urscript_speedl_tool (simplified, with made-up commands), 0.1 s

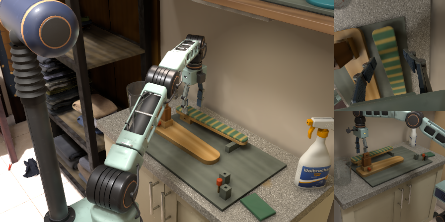R 104 774 1342, -1 100 0, 73 0 68, 79. Base. Camera 865, 0 51 86, 100 1 0

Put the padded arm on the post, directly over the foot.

speedl(in_tool([0.000, -0.001, 0.089, 0.00, 0.00, 0.00]), a=5)
rq_move(111)
set_base([0.000, 0.000, 0.00])
